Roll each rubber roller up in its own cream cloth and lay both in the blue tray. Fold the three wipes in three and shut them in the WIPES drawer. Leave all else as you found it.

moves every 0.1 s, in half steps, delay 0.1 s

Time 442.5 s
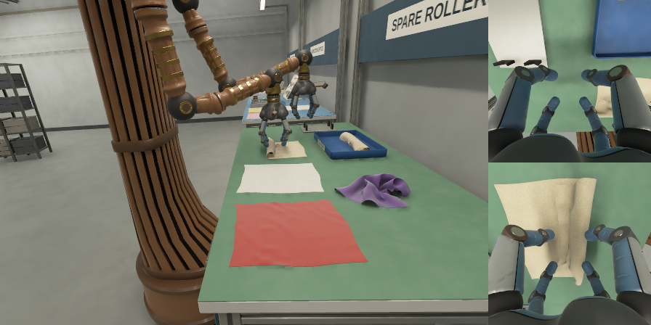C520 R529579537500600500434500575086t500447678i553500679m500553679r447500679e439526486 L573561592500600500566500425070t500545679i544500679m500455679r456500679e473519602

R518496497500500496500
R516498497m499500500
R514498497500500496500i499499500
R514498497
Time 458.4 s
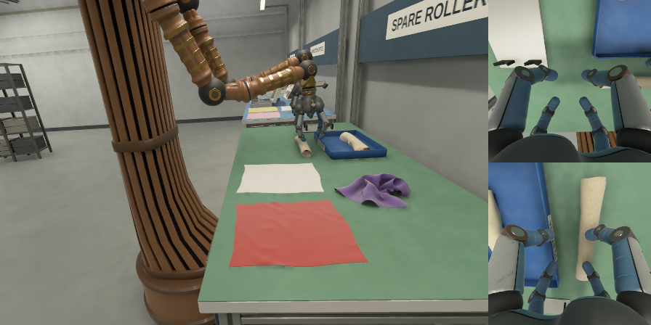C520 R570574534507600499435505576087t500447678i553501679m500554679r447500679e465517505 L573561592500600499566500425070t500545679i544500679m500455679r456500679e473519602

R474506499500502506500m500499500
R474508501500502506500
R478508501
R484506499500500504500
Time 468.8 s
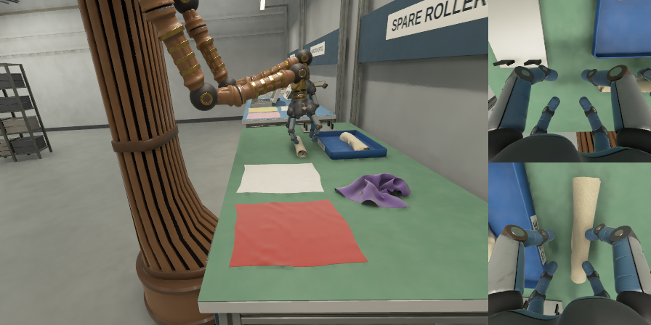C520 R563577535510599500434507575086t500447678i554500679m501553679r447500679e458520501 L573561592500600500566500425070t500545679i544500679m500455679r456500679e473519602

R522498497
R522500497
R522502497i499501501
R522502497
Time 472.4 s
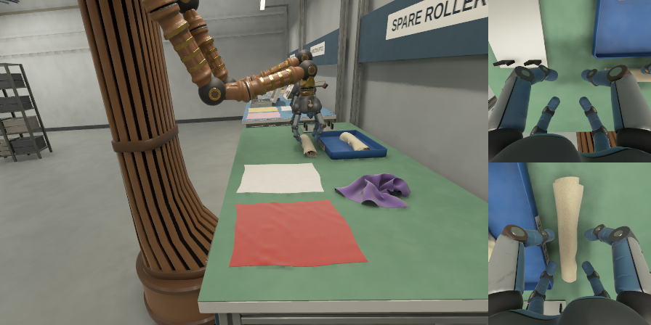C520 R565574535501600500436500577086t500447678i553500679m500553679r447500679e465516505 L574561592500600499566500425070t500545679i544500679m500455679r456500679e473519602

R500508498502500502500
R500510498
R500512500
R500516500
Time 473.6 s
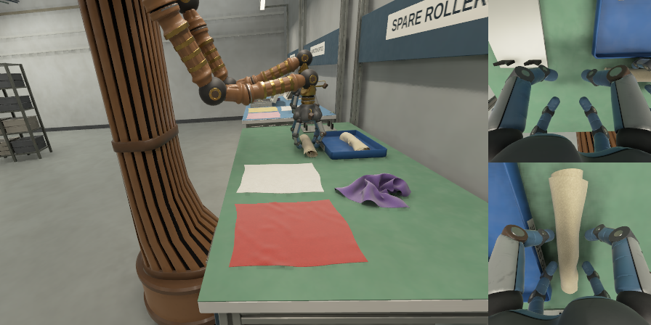C520 R566584535499600501436499577086t500447678i553500679m500553679r447500679e466516505 L573561592500600499566500425070t500545679i544500679m500455679r456500679e473519602

R498500498
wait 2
Rt500504501i494500500m500494500r506500500
Rt500510501i488500500m500488500r512500500
Rt500511501i487500500m500488500r513500500
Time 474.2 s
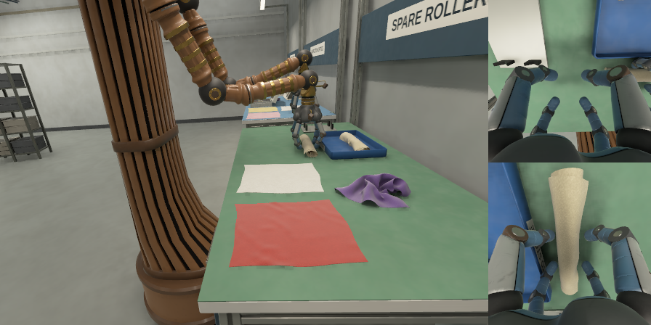C520 R566584535500600501436499577082t500449679i550500679m500551679r449500679e466516505 L573561592500600499566500425070t500545679i544500679m500455679r456500679e473519602

Rt500513500i487500500m500487500r513500500
Rt500513500i487500500m500487500r513500500
Rt500503499i496500499m500496499r504500499
Rt500510496i487499495m499488495r513500495
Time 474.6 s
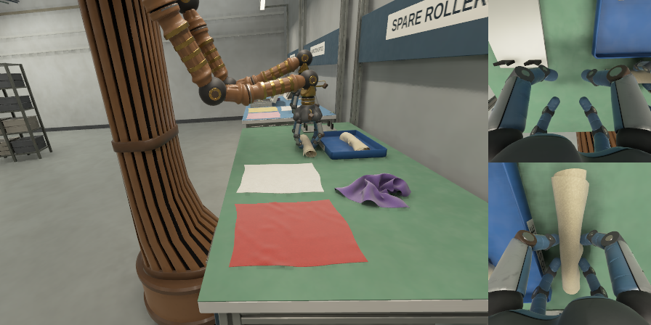C520 R566584535500600501436499577057t500462681i538501681m501538680r462500680e466516505 L573561592500600499566500425070t500545679i544500679m500455679r456500679e473519602

Rt500516493i479499491m499480491r521500491
Rt500517494i476499491m499478492r523501491
Ri478498491m499479492
Rr519503492
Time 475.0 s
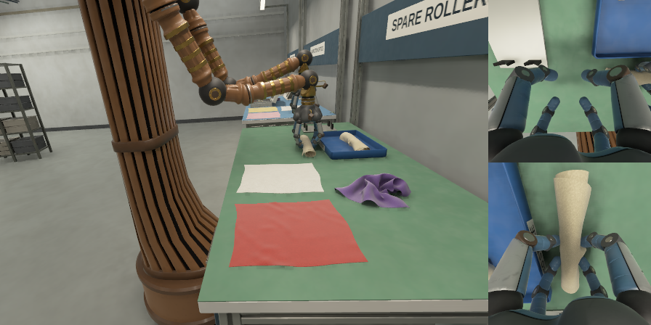C520 R566584535500600501436499577051t500464679i535505679m503535679r466497678e466516505 L574561592500600500566500425070t500545679i544500679m500455679r456500679e473519602

hold
hold
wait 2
R498490498 L492498498
R498478498 L484500499
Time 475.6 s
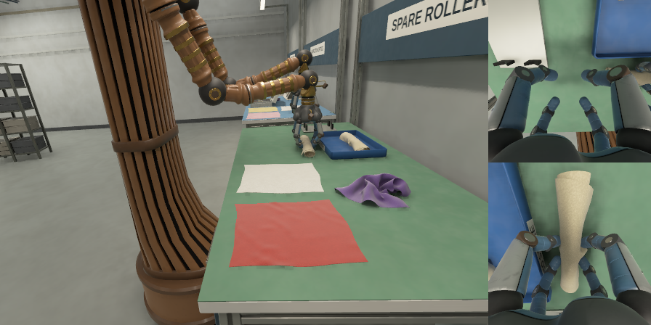C520 R566584535500600501436499577050t500465679i535505679m504534679r467496678e466516505 L573561592500600500566500425070t500545679i544500679m500455679r456500679e473519602

R498468498 L478500499
R498462498 L472500499
R500462498e511492513 L468500498
R506464500 L464502498
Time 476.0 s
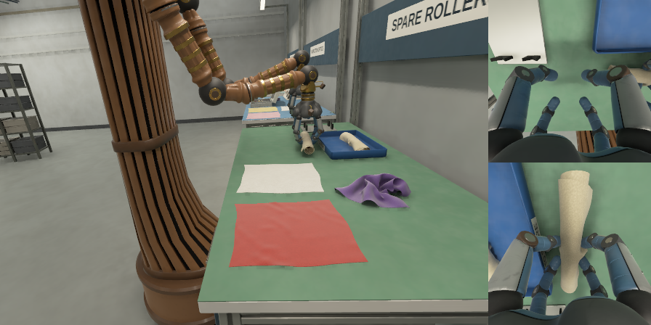C520 R566578535500600501436499577049t500465679i535506679m504534679r467496678e466516505 L570561592500600499566499425070t500545679i544500679m500455679r456500679e469521602

R520470499 L464502498
R536476496498498500500 L464502498
R546482496 L464502498
R550486495 L462504500
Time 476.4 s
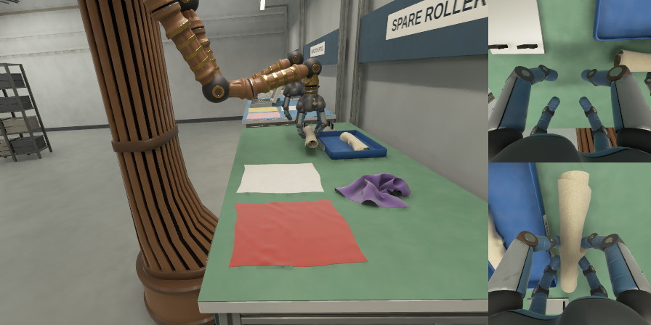C520 R570572535500600500435500576049t500465679i535506679m504534678r467496678e470513508 L562562592500600499566499425070t500545679i544500679m500455679r456500679e462523601

R548492496500498500500 L462502500
R546496494 L462502498
R546498494500498498500 L464502498
R546498494500496498500 L462502498
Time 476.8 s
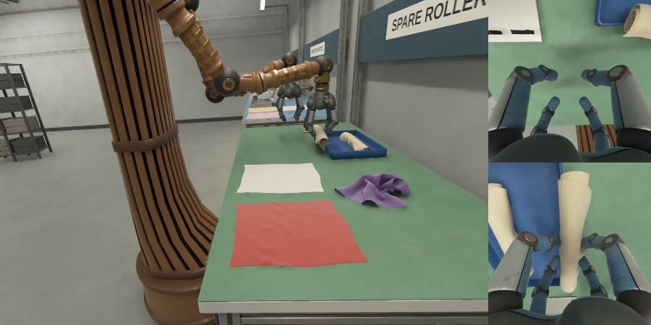C520 R580571534499600500435499576048t500466679i535507679m504533678r467496678e480507510 L555563592501600499566499425070t500545679i544500679m500455679r456500679e454525599

R546498496 L462500498502500500500
R542498496500498498500 L462502498
R540500496500498498500 L462504498
R536506496 L464502498
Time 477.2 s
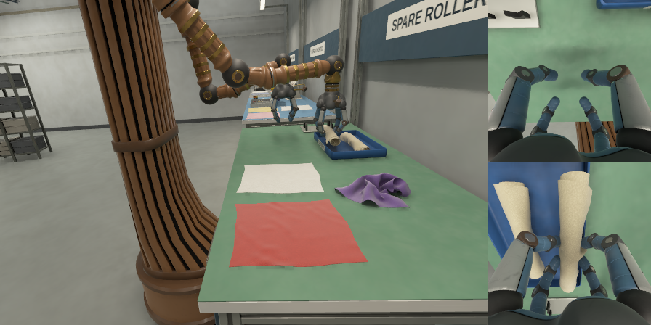C520 R592572533499600499433500574048t500466679i535507679m504533678r467496678e490500511 L546563592501600500566500425070t500545679i544500679m500455679r456500679e446526598

R532520494500498498500 L464502498
R526530497 L464502498
R514532497 L466502498
R502528498502500498500 L472500499
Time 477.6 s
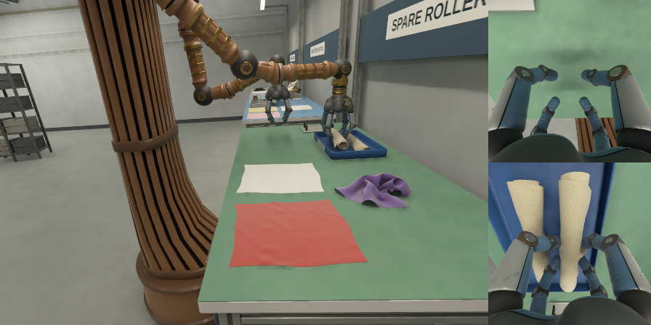C520 R600577533499600499432500573048t500466679i535507679m504533678r467495678e499493511 L539564592501600500566500425070t500545679i544500679m500455679r456500679e439527596

R492522498 L478500499
R490514499e496502504 L482500499
R492506498
L496498498
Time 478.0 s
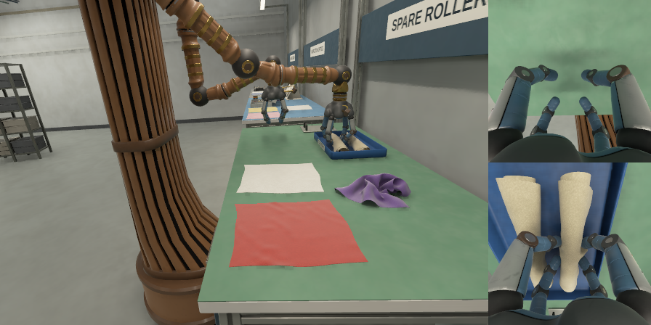C520 R599582533499600500432500573048t500466679i535507679m504533678r468495678e499493511 L534565592501600500566500425070t500545679i544500679m500455679r456500679e434527596

hold
hold
hold
hold
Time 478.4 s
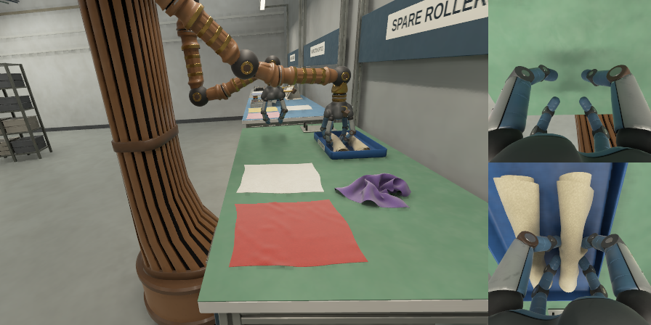C520 R599583533500600500432500573047t500466679i535507679m504533678r468495678e498494511 L534565592500600500566500425070t500545679i544500679m500455679r456500679e434527595

R496500500 L498498498500498500500
hold
R496500498
R496502498
